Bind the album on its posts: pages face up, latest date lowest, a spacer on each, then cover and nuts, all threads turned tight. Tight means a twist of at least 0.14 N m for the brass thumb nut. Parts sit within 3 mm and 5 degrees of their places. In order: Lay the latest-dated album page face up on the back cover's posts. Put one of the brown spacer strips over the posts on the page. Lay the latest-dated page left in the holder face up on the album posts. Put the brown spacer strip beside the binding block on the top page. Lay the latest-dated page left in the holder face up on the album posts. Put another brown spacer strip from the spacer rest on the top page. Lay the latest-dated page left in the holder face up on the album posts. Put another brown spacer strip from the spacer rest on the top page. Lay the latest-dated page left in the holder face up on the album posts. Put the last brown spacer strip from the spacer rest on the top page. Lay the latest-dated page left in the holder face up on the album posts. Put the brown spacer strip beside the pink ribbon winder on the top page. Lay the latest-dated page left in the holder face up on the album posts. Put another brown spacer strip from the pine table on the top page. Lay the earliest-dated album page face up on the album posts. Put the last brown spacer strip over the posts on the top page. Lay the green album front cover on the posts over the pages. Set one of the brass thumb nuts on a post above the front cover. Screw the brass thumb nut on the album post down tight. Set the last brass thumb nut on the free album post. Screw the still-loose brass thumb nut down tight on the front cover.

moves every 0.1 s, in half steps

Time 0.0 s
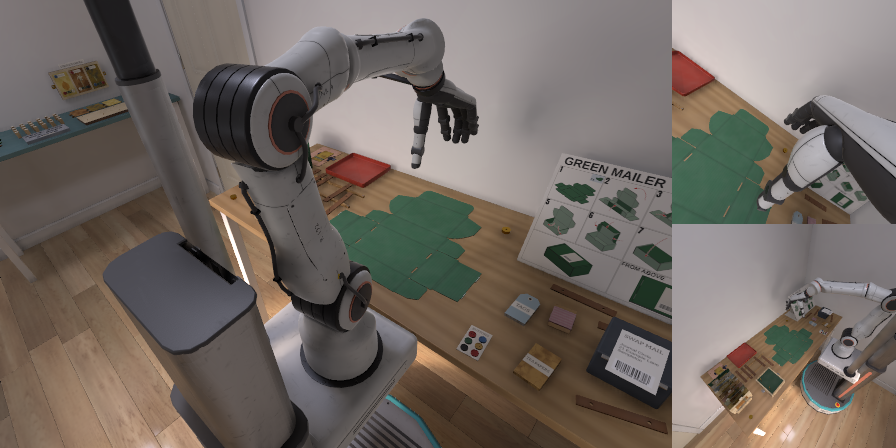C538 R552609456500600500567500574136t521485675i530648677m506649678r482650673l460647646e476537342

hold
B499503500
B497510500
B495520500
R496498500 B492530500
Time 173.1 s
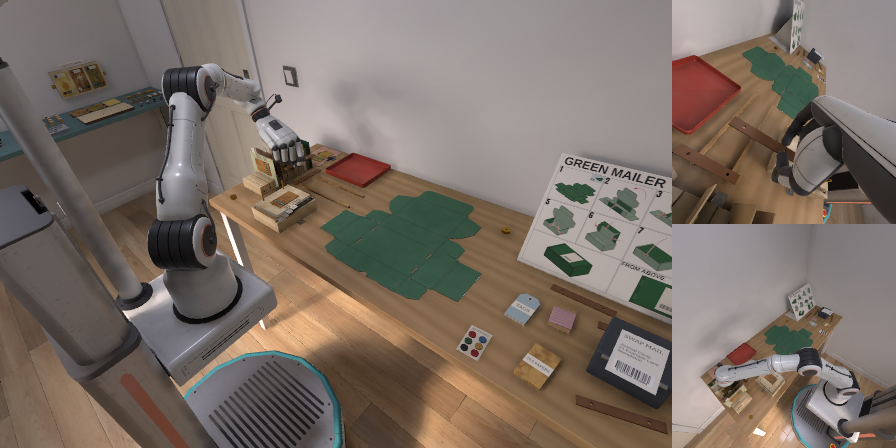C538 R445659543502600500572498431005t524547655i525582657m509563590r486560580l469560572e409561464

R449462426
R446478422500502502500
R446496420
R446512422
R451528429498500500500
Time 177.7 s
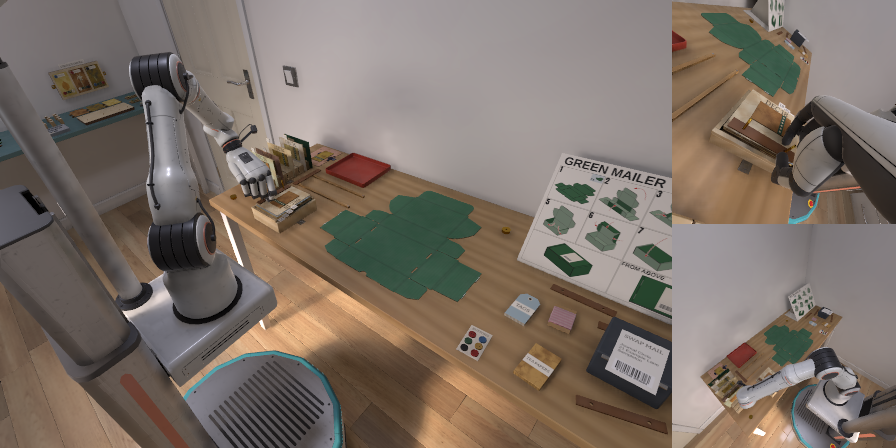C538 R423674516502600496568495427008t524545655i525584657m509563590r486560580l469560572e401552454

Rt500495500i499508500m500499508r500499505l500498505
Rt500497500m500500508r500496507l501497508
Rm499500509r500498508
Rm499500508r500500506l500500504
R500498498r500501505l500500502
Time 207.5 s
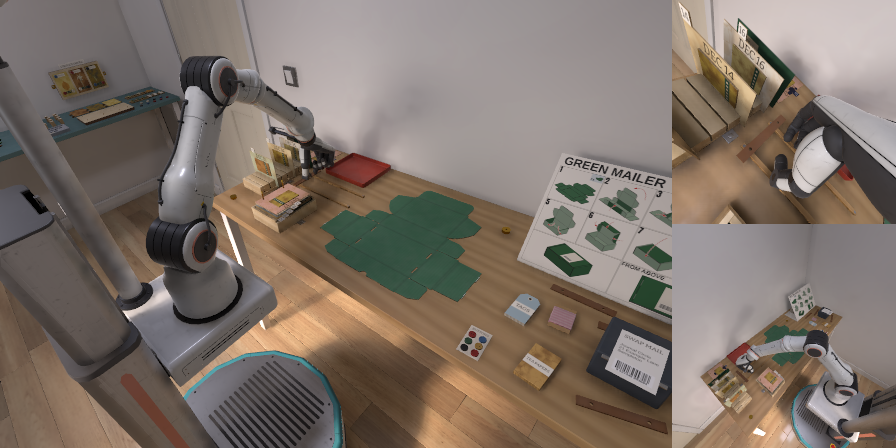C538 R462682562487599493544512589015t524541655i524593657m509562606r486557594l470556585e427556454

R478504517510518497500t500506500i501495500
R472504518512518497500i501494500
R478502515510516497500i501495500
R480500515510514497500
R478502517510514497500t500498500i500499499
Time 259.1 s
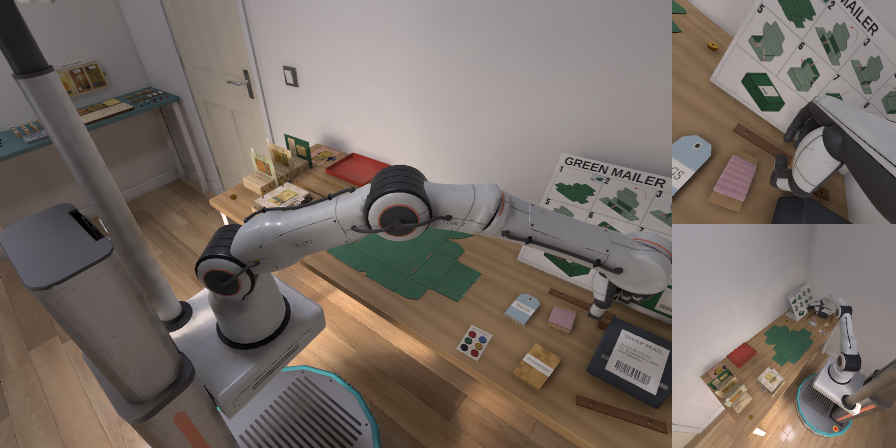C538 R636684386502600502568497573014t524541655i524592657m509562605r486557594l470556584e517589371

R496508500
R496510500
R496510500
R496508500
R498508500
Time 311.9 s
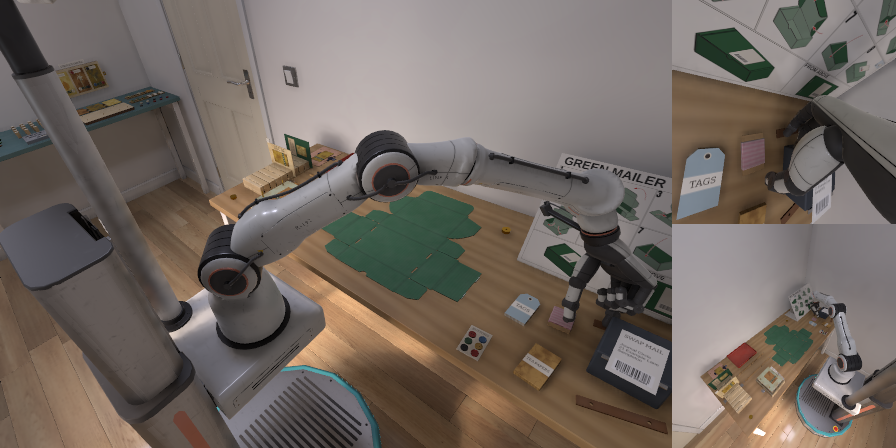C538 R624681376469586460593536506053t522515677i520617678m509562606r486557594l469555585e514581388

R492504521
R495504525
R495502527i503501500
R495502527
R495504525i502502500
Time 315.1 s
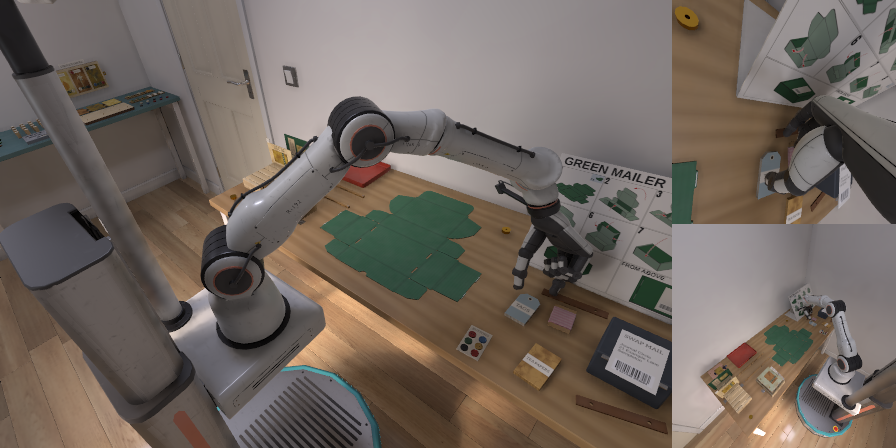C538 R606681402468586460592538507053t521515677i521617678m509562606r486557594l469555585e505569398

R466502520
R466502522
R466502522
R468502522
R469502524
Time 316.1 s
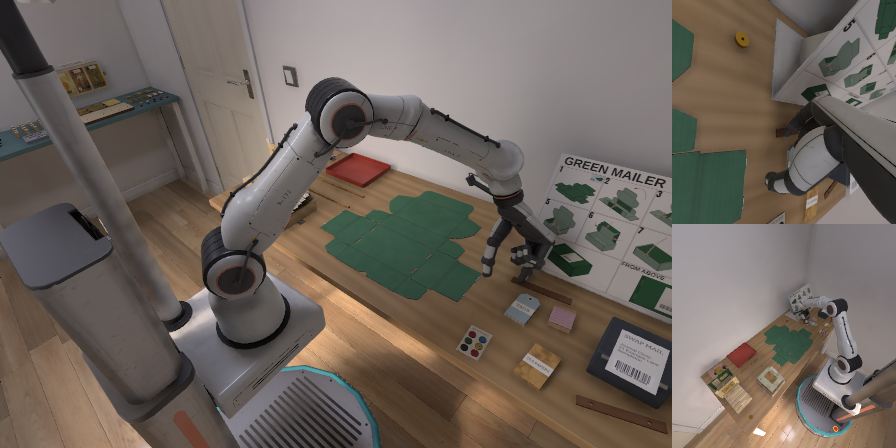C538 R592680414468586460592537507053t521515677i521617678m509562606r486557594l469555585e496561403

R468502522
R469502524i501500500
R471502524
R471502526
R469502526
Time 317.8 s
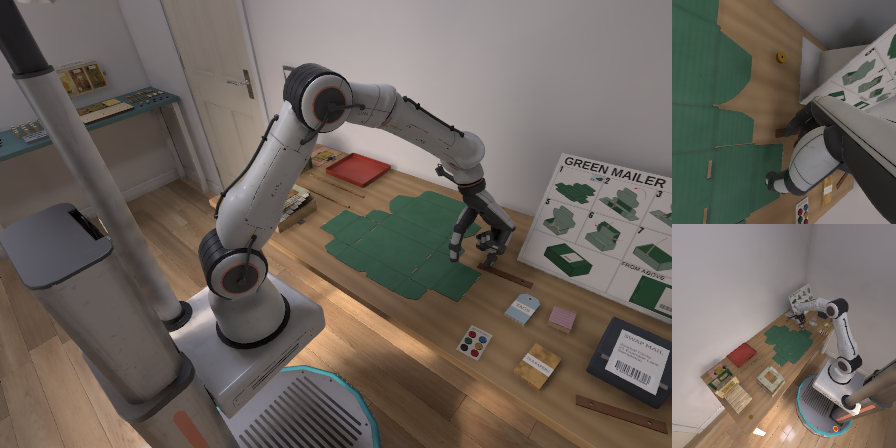C538 R576680429468586460592538506051t521517676i521616678m509562606r486557594l469555585e488555408

R502490496504496500500t501512484i500500499
R509486493510490497500t501509485i499500500
R513492490514482496500t500503492
R521498489517476494500t501505492
R523506487521474493500t501510494
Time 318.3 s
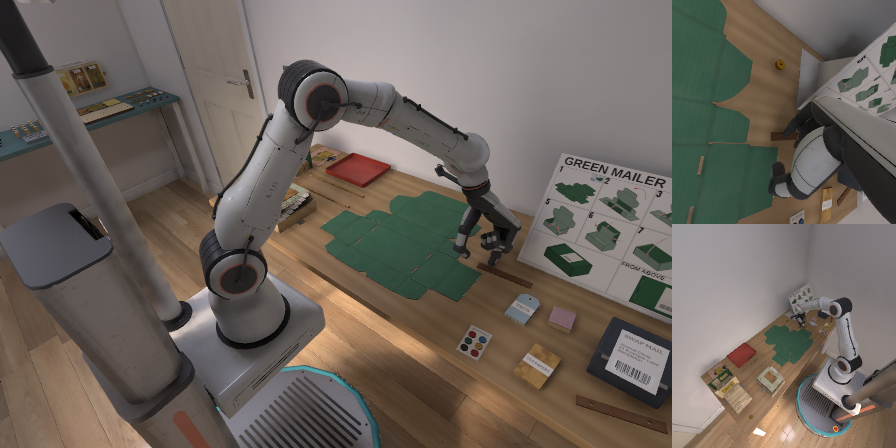C538 R580679427474590464591535521038t523530660i521617678m509562606r486557594l469555585e486553404

R524506485523474491500t502513494i501496500m500500499
R524506483523474491500t502516495i502485499m500500496r500500497l501501497
R524506485523474491500t500497500i500495496m501500500r499500500l501500500
R524506485521474493500t500497501i500495486m500500501r500500501
R522504485519478494500i501495480l500500502
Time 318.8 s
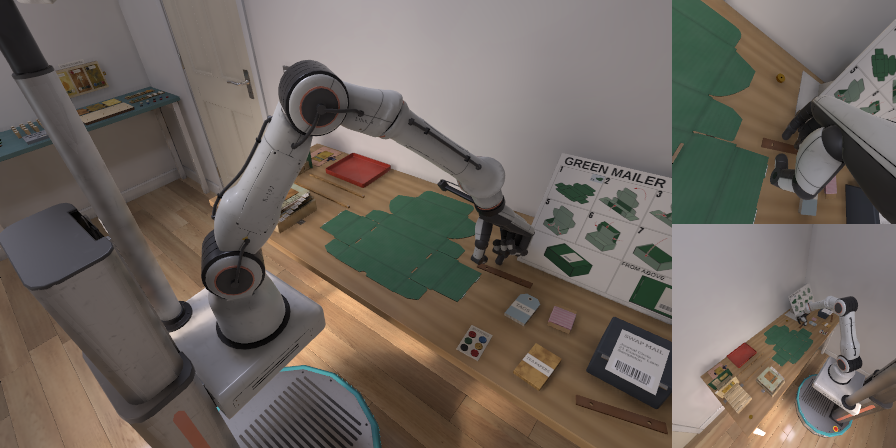C538 R587682424488597478584522549023t524540654i522607673m509562605r486557593l470555584e487552396

R520504485519480492500i502492484
R521506487519480492500t500501500i502490492
R521506487519478494500t499495502i500498500r500500499l500500499
R523506487519478494500t500505497i501491496m500500496r500500496l501501497
R524506485519476494500t499496500i500496500m500500501r499500500l501500500
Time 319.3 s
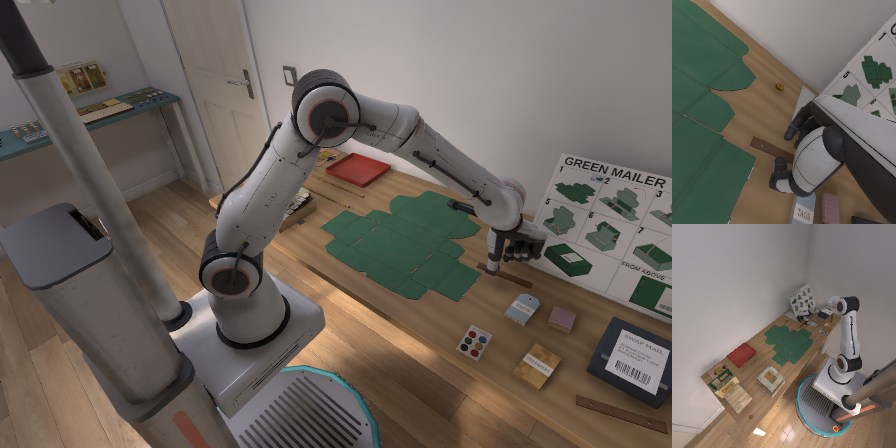C538 R594684422497600492573508568019t524538655i524595657m509562604r486557593l470556584e492555390

R521504487517478494500t500502500r500500501
R515502492515486494500t501504499i501496499m500500501r500500501l500500501
R507500495510492497500t502513496i502489495m500500496r500500496l500500496
R502500498t500501499i500498499m500501500r499500500l500500501
Rt500496502i499505502r500500502l500500502
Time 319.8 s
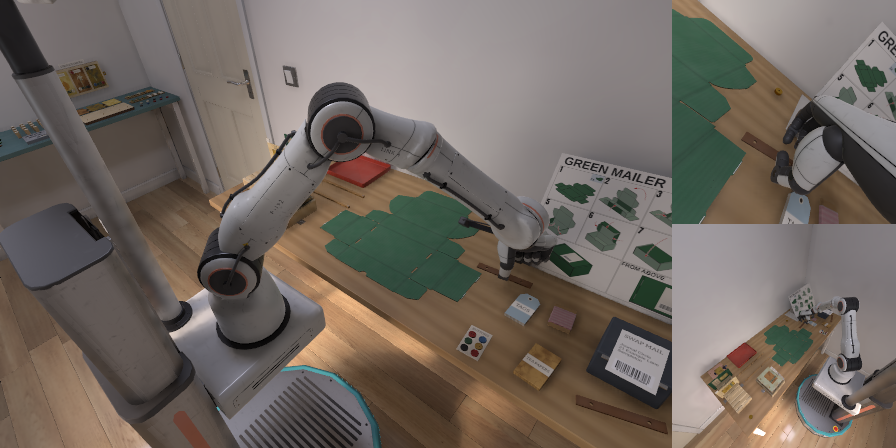C538 R598685420501600502564498577005t525547652i526585653m509561602r486557591l470556582e497558386

Rr500500503
hold
Rt500499500
hold
R498502496
R497506494502500498500
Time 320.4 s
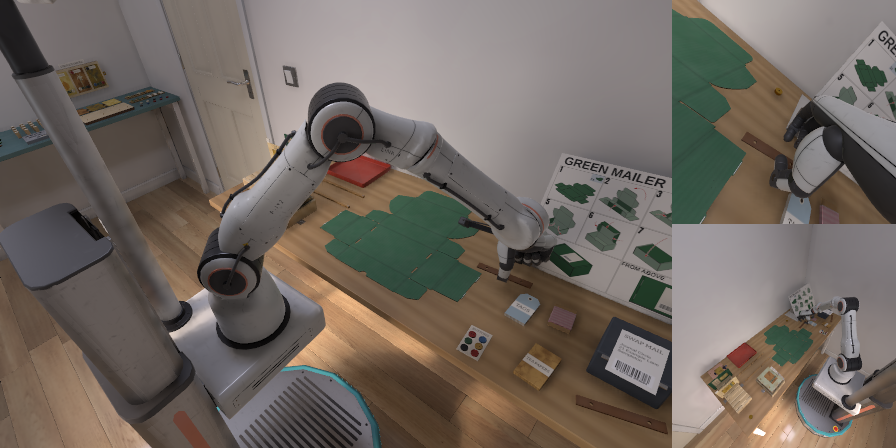C538 R598685420501600502564498577016t524541655i525593656m509562605r486557594l469556585e497559386

R497508494
R497508494
R498510496
R498510498500500498500
R498508498
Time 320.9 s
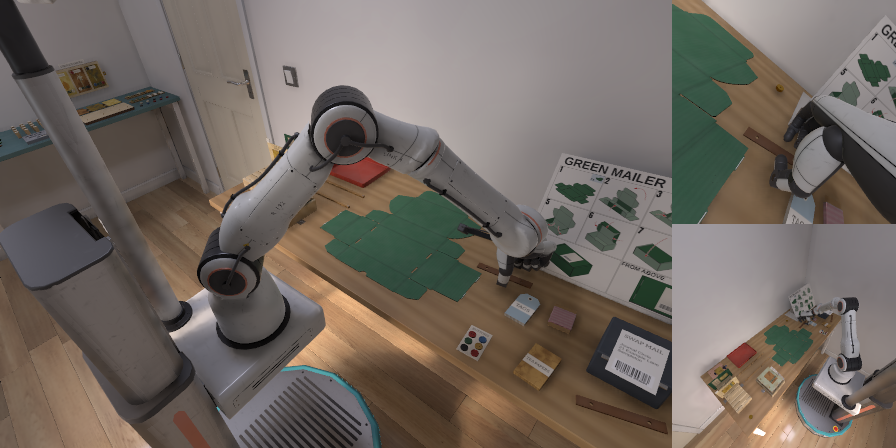C538 R598688419502600503564497577016t524541655i525593656m509562605r486557594l469556585e498560385

R498508500
R498510500
R498508500
R498508500
R498508500
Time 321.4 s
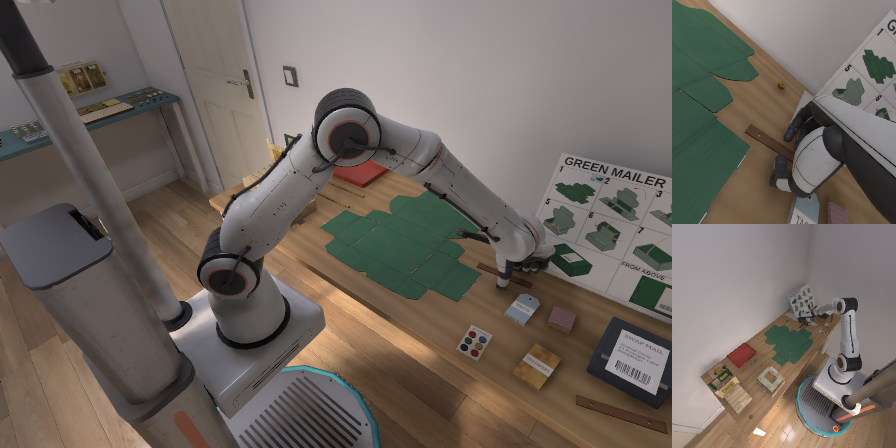C538 R598691419503600503564496577016t524541655i525593656m509562605r486557594l469556585e499561385

R498510500
R498498500
hold
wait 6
R498500500
R498502500t500503500i500498500
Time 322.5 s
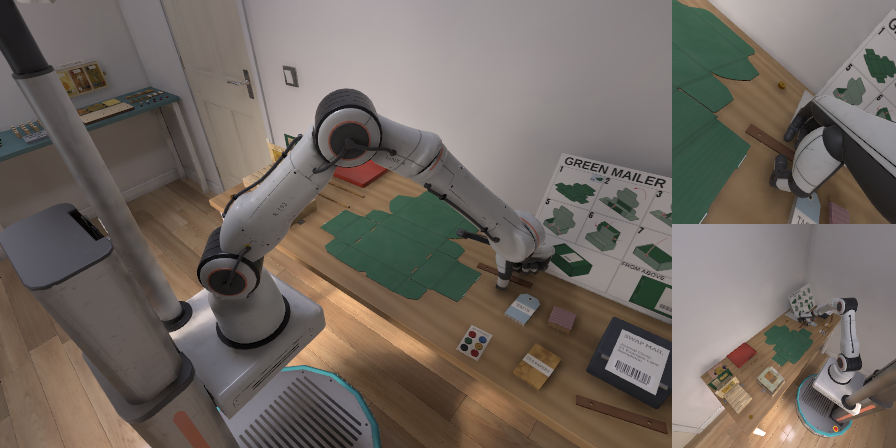C538 R598691419502600503564496577016t524541654i525593656m509562605r486557594l469556585e499561385

Rt500505500i500495500
hold
Ri501495500
Ri501495500
R496502498t500501500
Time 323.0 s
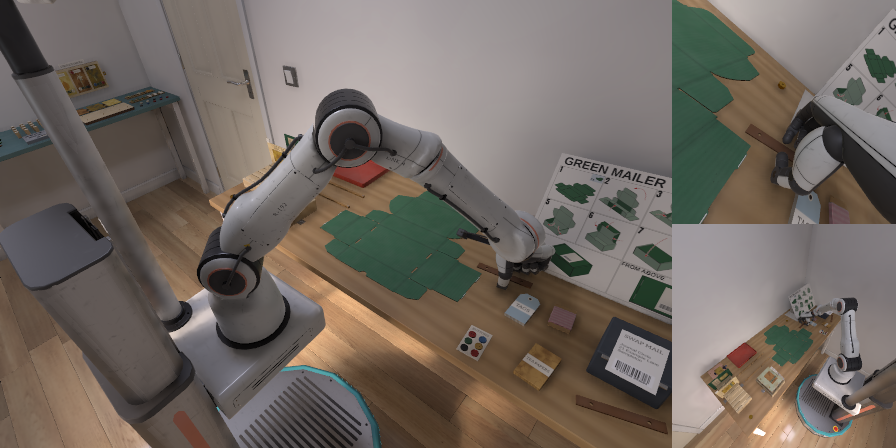C538 R598691419503600503564496577008t525546654i526586656m509562605r486557594l469556585e499561385

Rt500502501i500496501
Rt500503501i500496501
Rt500503501i500496501
Rt500504500i500495500
Rt500501499i500498499l501500499
Rt501506497i501494497m500500497r500500497l501500497
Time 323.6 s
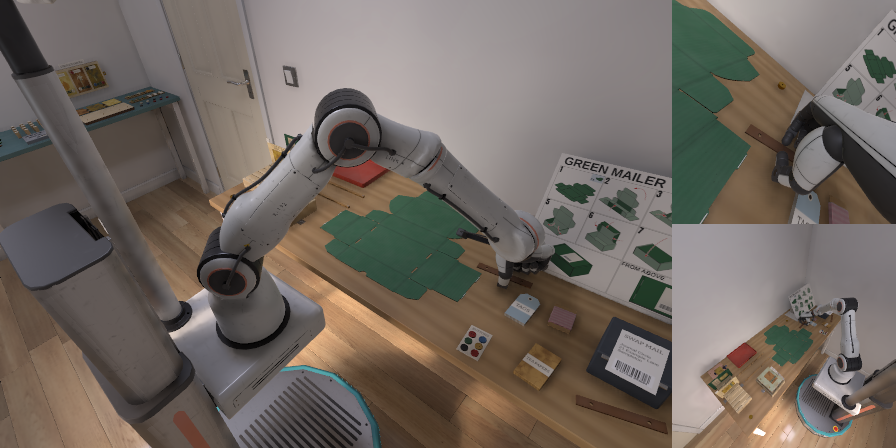C538 R598691419503600503564496577004t524548655i525583657m509562605r486557594l470556585e499561385

Rt501510494i502490494m500500495r500500496l501500496
Rt501512495i502488494r500500496
R498502500m500500496r500500496l501501496
R498494498m500500496r500500496
R498480498m500500496r500501496l501501497
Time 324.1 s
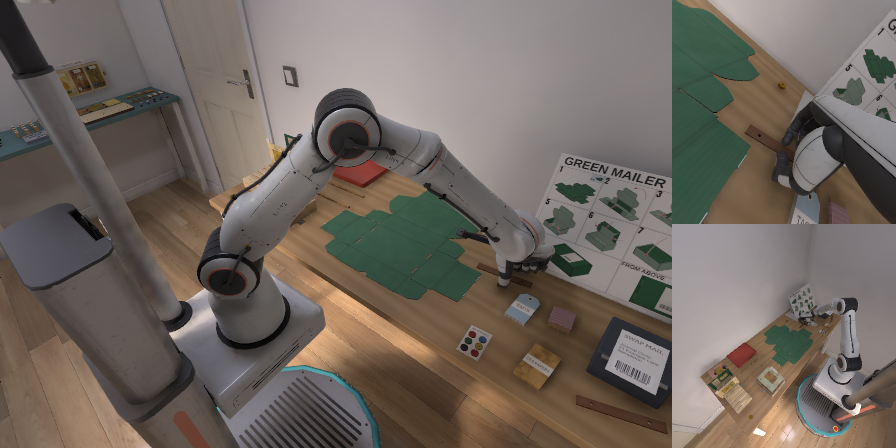C538 R598691419502600503564496577004t524547655i526582656m509562597r486557587l470557579e499561385

R498460500m500500496r500501496l500501497
R498448500t502513494m500500496r500501496l500501497
R498462500m500500496r500501496l500501497
Rm500500496r499501496l500501497
hold
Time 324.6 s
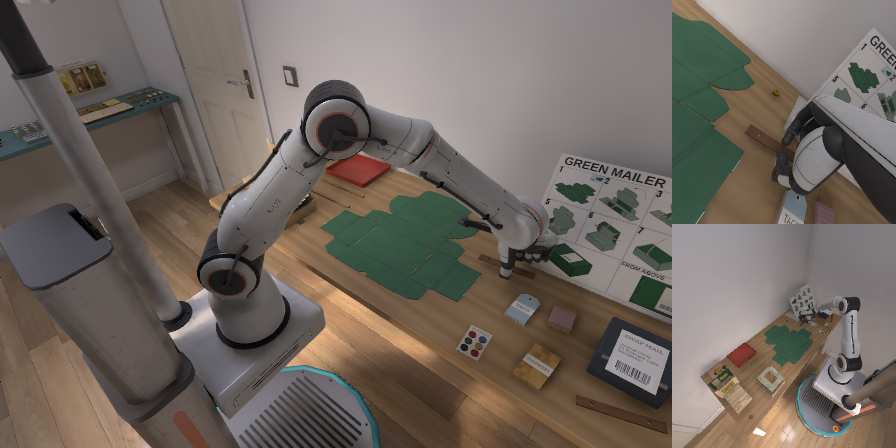C538 R598683419503600503564496577004t524547655i526582656m509562591r486558581l469559574e495557385

Rm500501497r499502498l500501498
R496496500500500502500
R490486503503500506500
R483474510503500510500m500501500r500502499
R470456518506500517500
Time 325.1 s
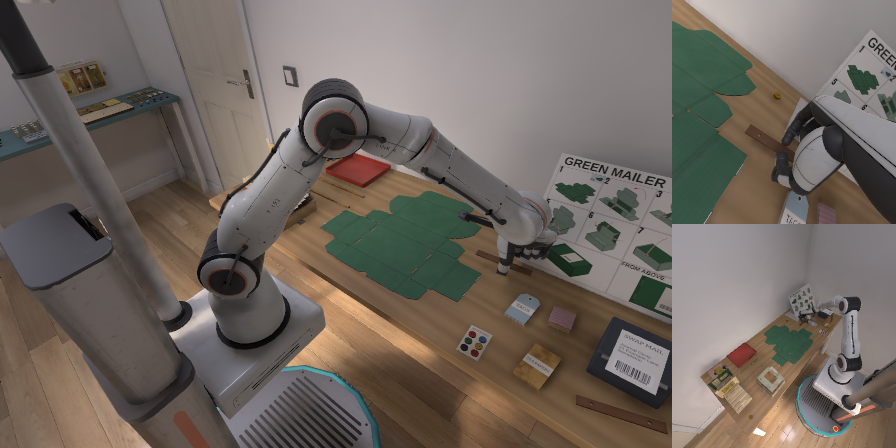C538 R595679421497600505564498577005t524547655i526582656m509564589r486561580l469559572e495556385

R457442527507498527500
R448436533506500534500
R440440538504500536500
R433446542503500538500
R429452545499502538500
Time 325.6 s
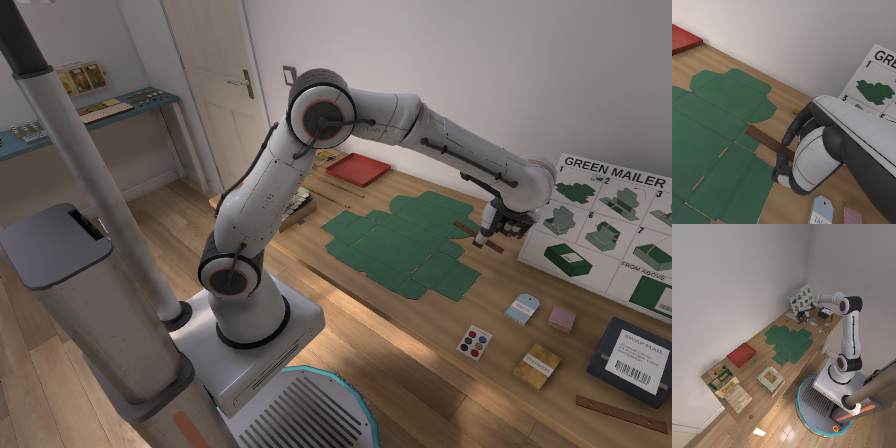C538 R578664431467594509563515577005t524547655i526582656m509564589r486561579l469559572e490553387

R425458549493504539500
R425462549490504535500
R424468552486506534500
R420470552482506532500
R418474554480508531500
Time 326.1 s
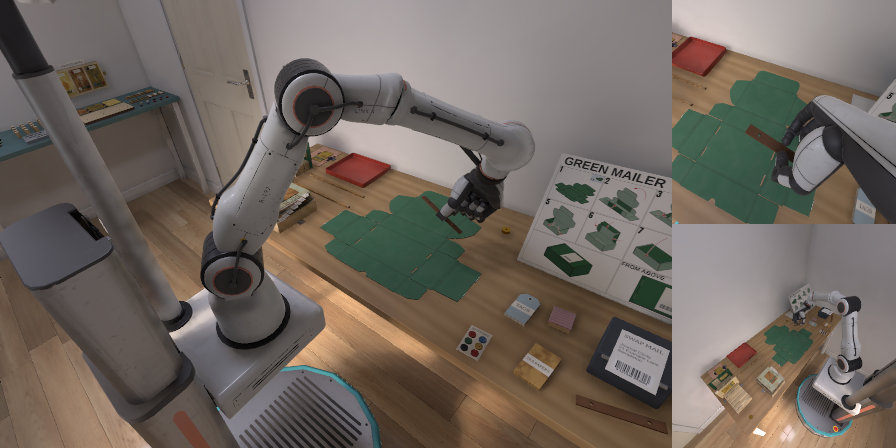C538 R557654444441580501558543569005t524547655i526582656m509564589r486561579l469559572e485550394

R418478554477508529500
R418482554475510525500
R416482555472512522500
R416484553472512518500
R416486553469512514500
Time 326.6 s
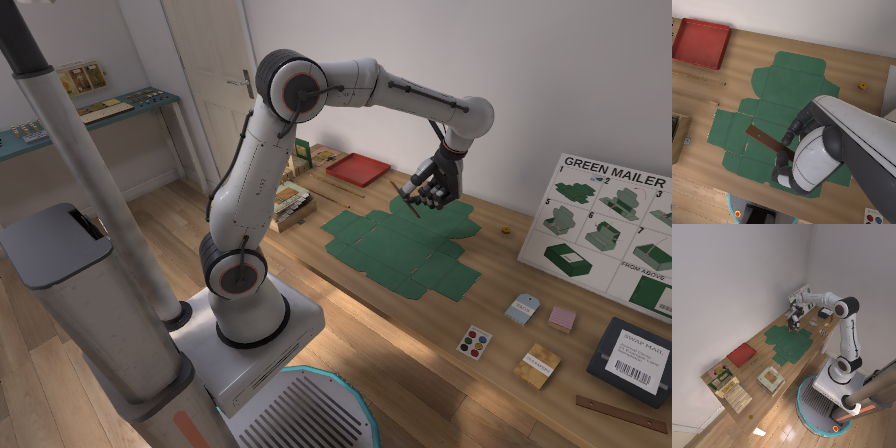C538 R534649458426566490554568548005t525547655i526582656m509564589r486561579l469559572e478547401

R416490553469514510500
R417492550468514506500
R417492548468514504500
R417492548468516500500
R419494548469516496500
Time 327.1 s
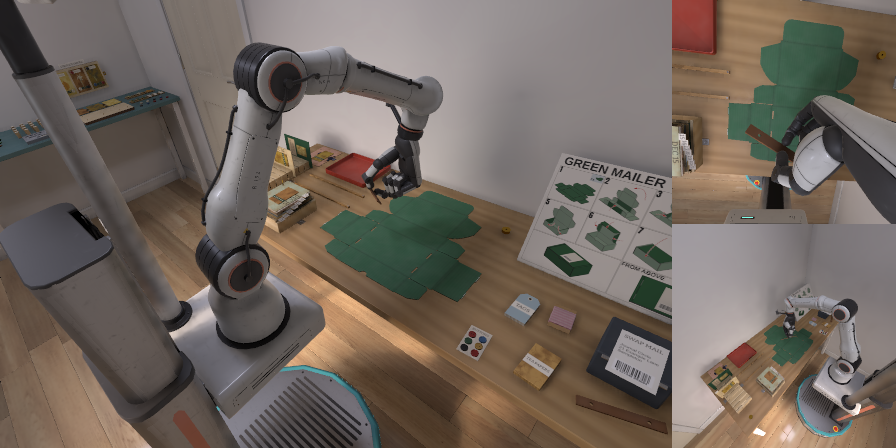C538 R511647471422560483558580517005t525547655i526582656m509564589r486561579l469559572e469545408

R419494548471516493500
R421496546472516489500
R421496546474518487500
R421498544476518485500
R424500541478518483500
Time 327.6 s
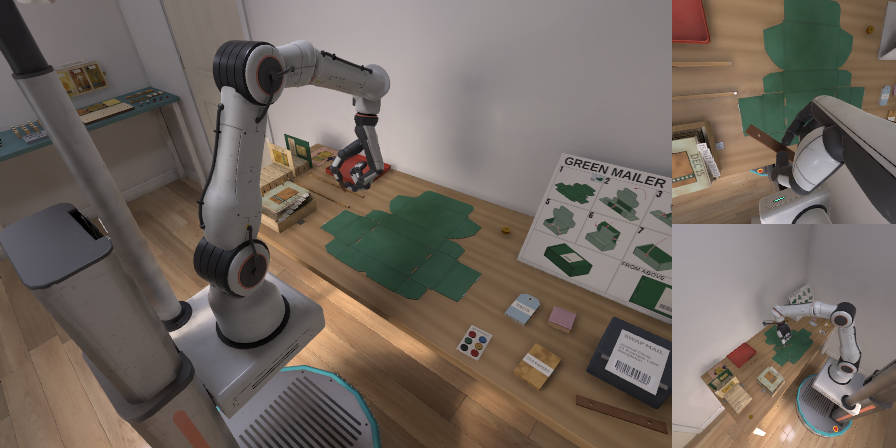C538 R490646484427565480568572487005t525547655i526582656m509564589r486561579l469559572e460544414

R424500541479518480500
R424500541481518478500
R426500541483520476500
R428502541485520476500
R428504539489518473500
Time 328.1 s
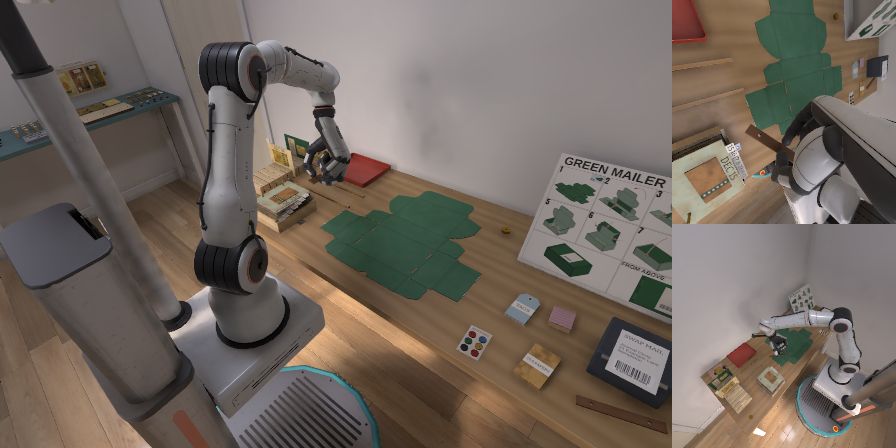C538 R470648496440578480578550463005t525547655i526582656m509564589r486561579l469559572e451545421

R428506537491518473500
R430506537493518473500
R432510537495518472500
R432512535499518472500
R431512533501518472500
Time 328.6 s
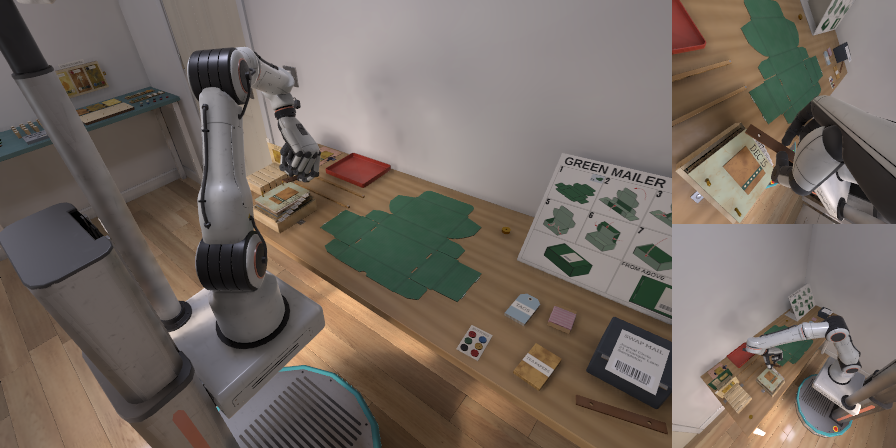C538 R452651506462591485581525447005t525547655i526582656m509564589r486561579l469559572e441548430

R433514532502518469500
R435518532504518469500
R439524530509516471500
R441526527511516472500
R443526525511516474500
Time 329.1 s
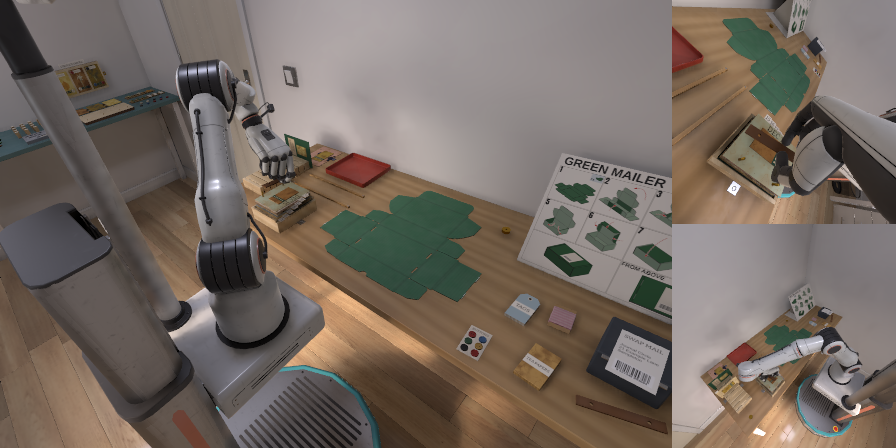C538 R436658516488599494575506435005t525547655i526582656m509564589r486561579l469559572e430555439

R450526522509514475500
R464520517508510481500
R475512511507506489500
R488504503
Rt501514493i502489495
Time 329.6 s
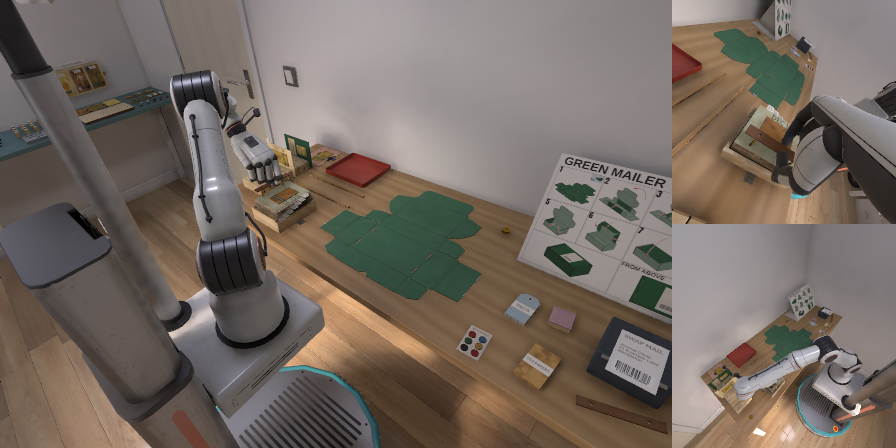C538 R429663520501600500571499430005t525547655i526582656m509564589r486561579l469559572e423561444

hold
hold
hold
hold
R504498498
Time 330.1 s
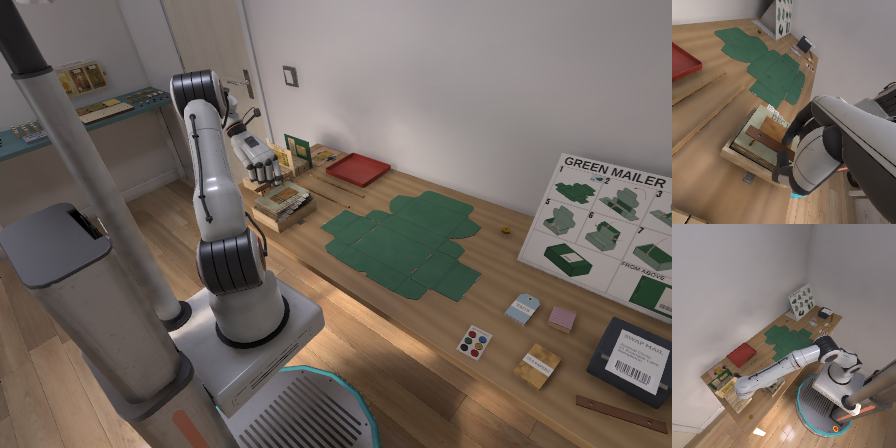C538 R429663520500600500571500430005t524548655i525583657m509564589r486561579l469559572e423560444

R503498496
hold
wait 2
R500500500
R496502502502502498500
R495504505
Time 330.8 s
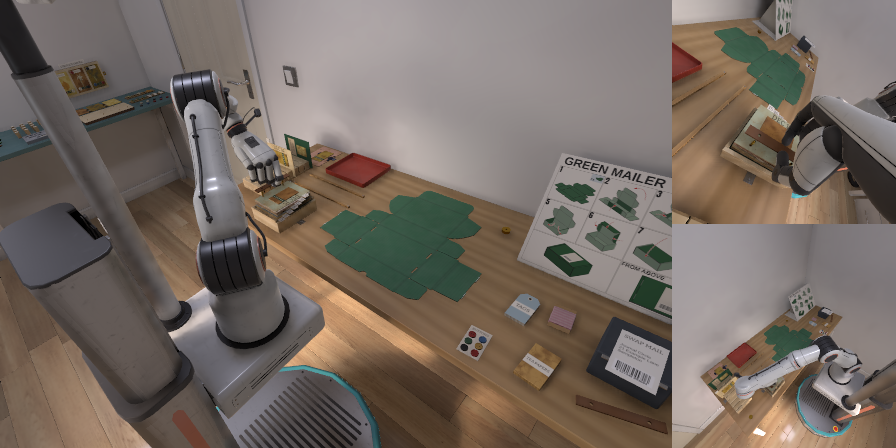C538 R429663520501600500571500429005t524548655i525583657m509564589r486561579l469559572e423561444

R495504505
R495504505
R495504505
R498506500
R502506496
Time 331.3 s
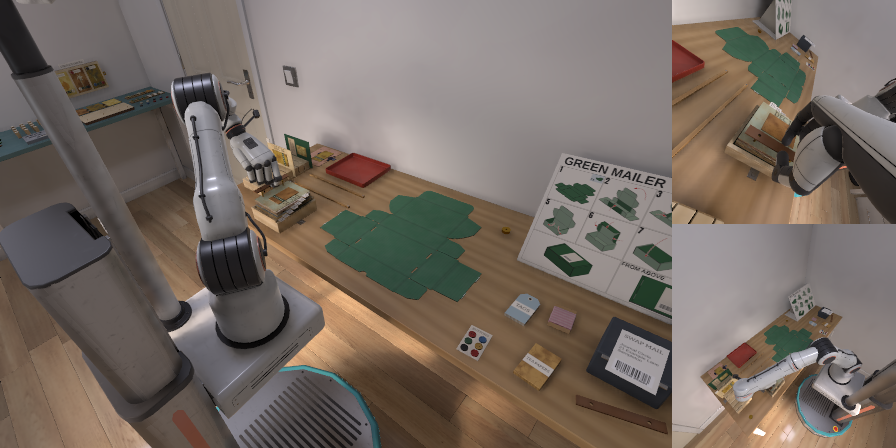C538 R428665521501600500571499429005t524548655i525583657m509564589r486561579l469559572e422563446

R503506494
R503504496
R503504496
R503504496
R502506496
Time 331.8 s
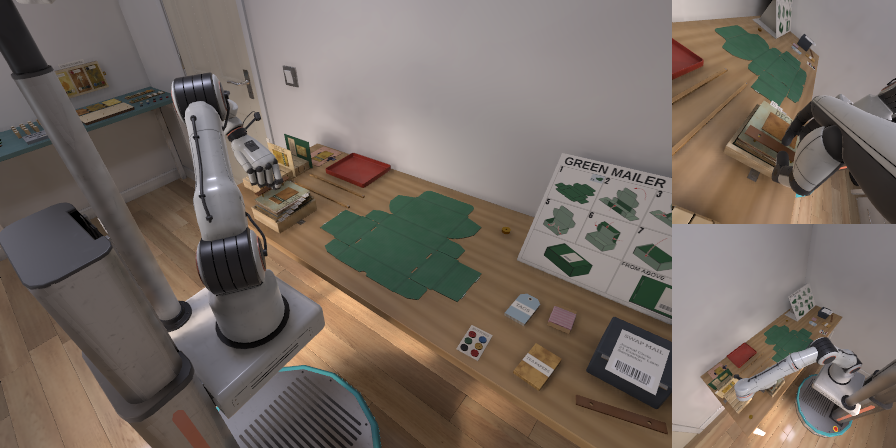C538 R428667521501600501571500429005t524548655i525583657m509564589r486561579l469559572e422562446

R500508498
R500508498
R500506498
hold
hold
